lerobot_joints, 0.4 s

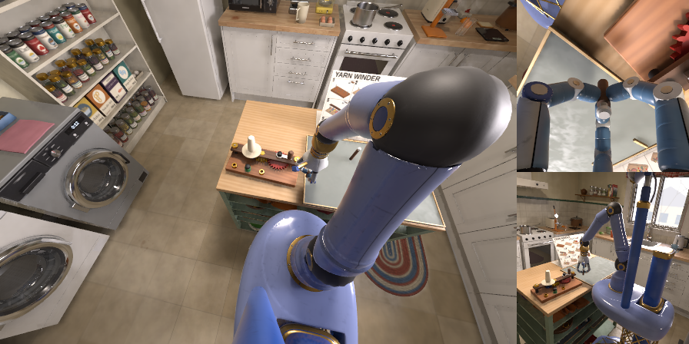R joints -13 12 -9 133 2 35 -8, 382 21 92, 0 -1 -100, 99 16 0, 8, tips 0 -12 131, 11 6 132, -11 6 132. Torso joints 585. Base. Camera 5 163 712, 49 9 -87, 18 -98 0
{"j1.pos": -12.9, "j2.pos": 12.1, "j3.pos": -9.4, "j4.pos": 132.9, "j5.pos": 2.3, "j6.pos": 35.1, "j7.pos": -7.6, "grip.pos": 6, "thumb_x.pos": 0.0, "thumb_y.pos": -11.6, "thumb_z.pos": 131.3, "index_x.pos": 11.2, "index_y.pos": 6.3, "index_z.pos": 131.7, "middle_x.pos": -10.7, "middle_y.pos": 6.1, "middle_z.pos": 131.8, "t1.pos": 584.7, "forward.pos": 0.0, "left.pos": 0.0, "turn_left.pos": 0.0}

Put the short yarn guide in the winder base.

{"j1.pos": -28.0, "j2.pos": 14.9, "j3.pos": -6.1, "j4.pos": 126.5, "j5.pos": 2.3, "j6.pos": 38.6, "j7.pos": 10.7, "grip.pos": 0, "thumb_x.pos": 0.0, "thumb_y.pos": 3.6, "thumb_z.pos": 118.6, "index_x.pos": -9.8, "index_y.pos": -5.8, "index_z.pos": 111.8, "middle_x.pos": 10.3, "middle_y.pos": -6.0, "middle_z.pos": 112.0, "t1.pos": 585.6, "forward.pos": 0.0, "left.pos": 0.1, "turn_left.pos": 0.0}
